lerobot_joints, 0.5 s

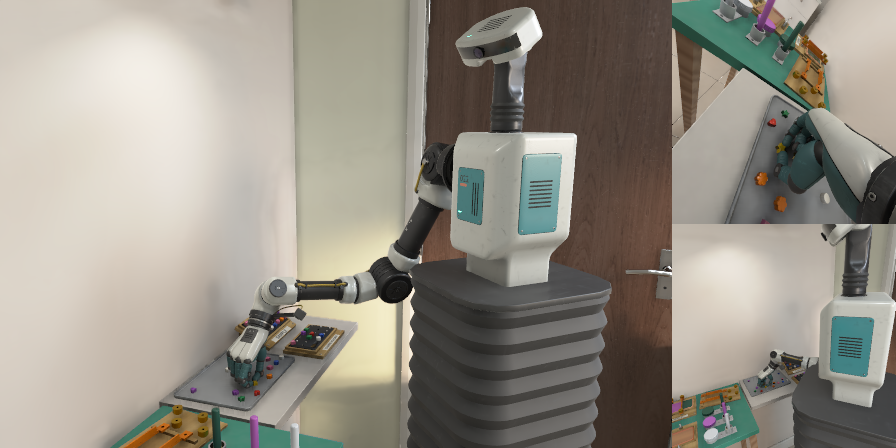R joints 11 19 84 48 -68 -49, 476 -279 822, 3 3 -100, 73 68 4, 1, tips 17 34 107, 19 56 108, 6 43 73, -10 40 65, -21 39 58. Torso joints 453. Base. Camera 693 866 1445, -35 -92 -19, -93 36 0
{"j1.pos": 10.8, "j2.pos": 19.2, "j3.pos": 84.3, "j4.pos": 47.7, "j5.pos": -67.8, "j6.pos": -49.3, "grip.pos": 1, "thumb_x.pos": 17.1, "thumb_y.pos": 33.8, "thumb_z.pos": 106.6, "index_x.pos": 18.6, "index_y.pos": 55.7, "index_z.pos": 108.0, "middle_x.pos": 6.4, "middle_y.pos": 43.3, "middle_z.pos": 72.9, "ring_x.pos": -9.5, "ring_y.pos": 40.1, "ring_z.pos": 64.6, "little_x.pos": -21.1, "little_y.pos": 39.3, "little_z.pos": 58.3, "t1.pos": 453.0, "forward.pos": 0.0, "left.pos": 0.0, "turn_left.pos": 0.0}

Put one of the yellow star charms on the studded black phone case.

{"j1.pos": 8.1, "j2.pos": 21.0, "j3.pos": 91.5, "j4.pos": 46.2, "j5.pos": -68.7, "j6.pos": -41.3, "grip.pos": 0, "thumb_x.pos": 18.1, "thumb_y.pos": 36.8, "thumb_z.pos": 105.8, "index_x.pos": 19.5, "index_y.pos": 52.7, "index_z.pos": 107.4, "middle_x.pos": 6.4, "middle_y.pos": 43.3, "middle_z.pos": 70.0, "ring_x.pos": -10.0, "ring_y.pos": 40.6, "ring_z.pos": 61.9, "little_x.pos": -21.1, "little_y.pos": 39.7, "little_z.pos": 56.1, "t1.pos": 453.0, "forward.pos": 0.0, "left.pos": 0.0, "turn_left.pos": 0.0}
